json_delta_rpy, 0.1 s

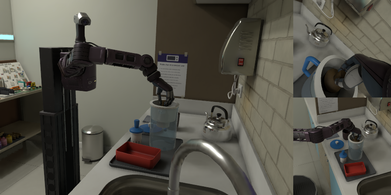R 616 -257 1098, 0 0 -100, 100 0 0, 17, tips 13 24 105, 18 53 106, 3 54 106, -10 46 103, -23 48 92. Camera 773 -1251 1360, -23 94 -23, 97 25 4

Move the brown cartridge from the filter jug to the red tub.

{"arm": {"position": {"x": -0.1, "y": 0.2, "z": 1.9}, "grip": 0.03}}
